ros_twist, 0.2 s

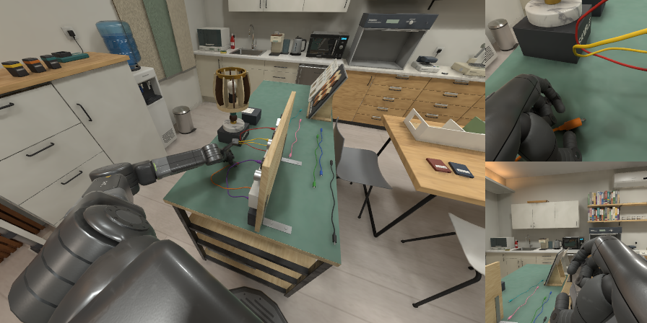R 384 -332 453, 38 79 -49, 78 1 62, 15, tips 17 25 107, 17 68 108, 6 43 75, -10 40 66, -22 39 60. L 530 423 35, 39 -33 -86, -65 -76 0, 15, tips 17 -25 106, 17 -69 108, 7 -43 74, -10 -40 66, -22 -39 59. Base. Head 35 44. Camera 59 47 609, 59 41 -69, 57 -82 0

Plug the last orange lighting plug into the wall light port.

right_twist: {linear: {x: 0.000, y: 0.000, z: 0.000}, angular: {x: 0.00, y: 0.00, z: 0.00}}
right_gripper: {position: 0.015}
right_thumb: {thumb_x: 0.000, thumb_y: 0.000, thumb_z: 0.000}
right_index: {index_x: 0.000, index_y: 0.000, index_z: 0.000}
right_middle: {middle_x: 0.000, middle_y: 0.000, middle_z: 0.000}
right_ring: {ring_x: 0.000, ring_y: 0.000, ring_z: 0.000}
right_little: {little_x: 0.000, little_y: 0.000, little_z: 0.000}
left_twist: {linear: {x: 0.009, y: 0.004, z: -0.022}, angular: {x: 0.00, y: 0.00, z: 0.00}}
left_gripper: {position: 0.015}
left_thumb: {thumb_x: 0.000, thumb_y: 0.000, thumb_z: 0.000}
left_index: {index_x: 0.000, index_y: 0.000, index_z: 0.000}
left_middle: {middle_x: 0.000, middle_y: 0.000, middle_z: 0.000}
left_ring: {ring_x: 0.000, ring_y: 0.000, ring_z: 0.000}
left_little: {little_x: 0.000, little_y: 0.000, little_z: 0.000}
cmd_vel: {linear: {x: 0.000, y: 0.000}, angular: {z: 0.00}}
head: {pan: 0.00, tilt: 0.00}
